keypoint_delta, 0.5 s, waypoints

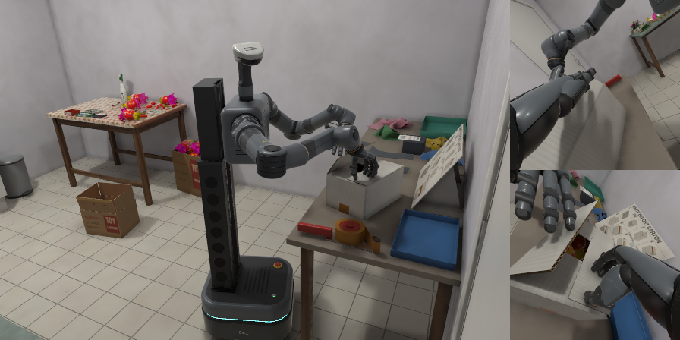R 390 649 1376, 1 100 0, 83 0 55, 43, tips 18 21 123, 27 82 125, 6 80 124, -16 81 121. L 339 652 1559, -11 92 -37, 24 38 89, 28, tips 58 -103 74, 33 -143 96, 6 -153 102, -22 -145 95. Base. Camera 820, -2 40 91, 100 5 0

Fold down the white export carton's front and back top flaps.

R501510497493500497502501503t499494500i500498500m500499500r500500500 L550536487514498495541502501t500500500i500500500m500500500r501502503 B500500500
